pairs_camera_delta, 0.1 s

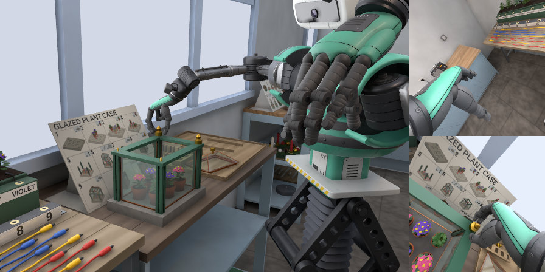R -160 -20 1321, -3 96 28, -90 -15 40, 32, tips 15 23 124, 24 71 125, 6 71 125, -10 42 60, -22 40 54. L 146 -13 450, -4 97 26, 82 -12 57, 96, tips 15 12 123, 21 -106 124, 4 -106 125, -13 -107 122, -28 -104 102. Base. Camera 550, 5 -96 -26

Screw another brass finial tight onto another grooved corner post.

R: position x=-1 y=+0 z=+0 rotation rx=+0.6 ry=-27.3 rz=-7.3 grip=+1 thumb thumb_x=+0 thumb_y=+0 thumb_z=+0 index index_x=+0 index_y=+0 index_z=+0 middle middle_x=+0 middle_y=+0 middle_z=+0 ring ring_x=+0 ring_y=-2 ring_z=+4 little little_x=+1 little_y=-1 little_z=+5 | L: position x=-1 y=+0 z=+0 | base forward=+0 left=+0 turn_left=+0.0
